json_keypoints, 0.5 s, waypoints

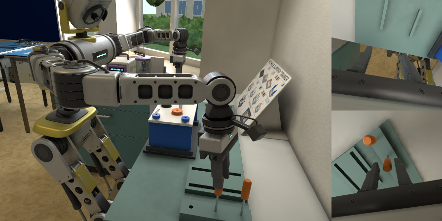R 591 -377 143, 14 -5 -99, -31 -95 0, 32. L 354 338 173, 0 0 -100, 4 -100 0, 60. Base. Camera 567 -849 496, -21 90 -39, 97 24 2
{"right": {"points": [573.6, -370.8, 262.1, 599.0, -351.9, 143.4, 582.7, -401.6, 143.5]}, "left": {"points": [353.7, 337.4, 292.7, 355.2, 298.0, 172.5, 352.1, 377.6, 172.8]}, "base": [0.0, 0.0, 0.000]}

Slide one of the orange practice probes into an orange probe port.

{"right": {"points": [573.3, -371.0, 238.1, 598.9, -352.1, 119.4, 582.6, -401.7, 119.5]}, "left": {"points": [353.6, 337.4, 292.7, 355.1, 298.1, 172.6, 351.9, 377.6, 172.8]}}
